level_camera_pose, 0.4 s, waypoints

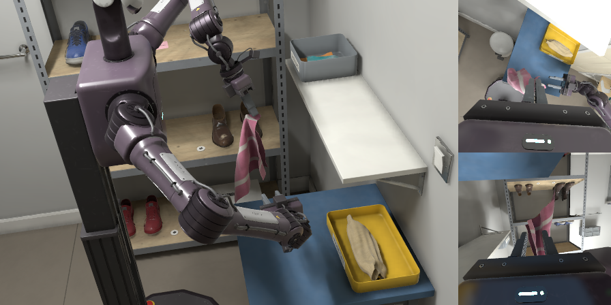R 31 1013 1217, -25 19 95, -97 0 -26, 30. L -3 811 1375, 38 91 -15, 37 -30 -88, 2. Base. Camera 1207, -5 57 82, 100 9 0
R508753554475519595403500474030 L499703594538591485537470412002 B500500500

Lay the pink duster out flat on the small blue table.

R509754563477517596403500476030 L499703593540591495557470424000
